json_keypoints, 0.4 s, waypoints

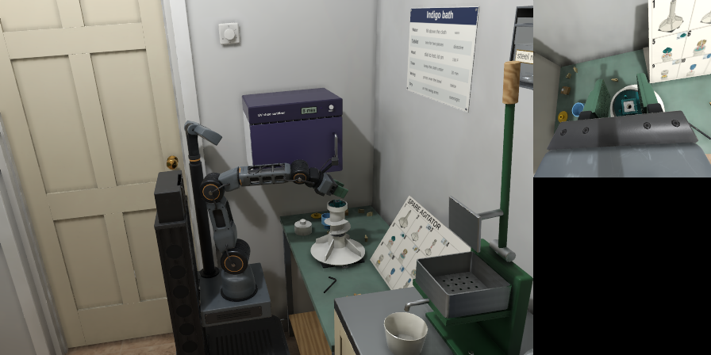R 490 -59 286, 86 1 -51, -1 -100 -5, 44. Base. Camera 8 -1577 963, 12 93 -36, 99 -15 -6
{"arm": {"points": [387.2, -60.5, 346.8, 490.6, -26.9, 287.0, 490.0, -90.5, 284.1]}, "base": [0.0, 0.0, 0.000]}

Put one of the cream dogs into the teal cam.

{"arm": {"points": [451.4, -78.3, 333.4, 571.3, -49.0, 319.5, 565.2, -106.3, 292.4]}}
